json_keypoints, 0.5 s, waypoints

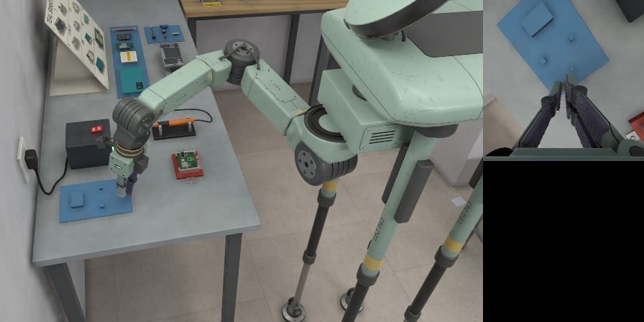R 694 -143 53, 19 -9 -98, -60 -80 -5, 6. Base. Camera 661 719 921, -23 -70 -67, -97 25 6
{"arm": {"points": [670.7, -132.9, 170.6, 701.3, -133.1, 53.8, 685.7, -153.8, 52.7]}, "base": [0.0, 0.0, 0.000]}

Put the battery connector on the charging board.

{"arm": {"points": [523.1, -203.7, 190.1, 573.5, -220.6, 82.0, 555.4, -227.6, 76.5]}}
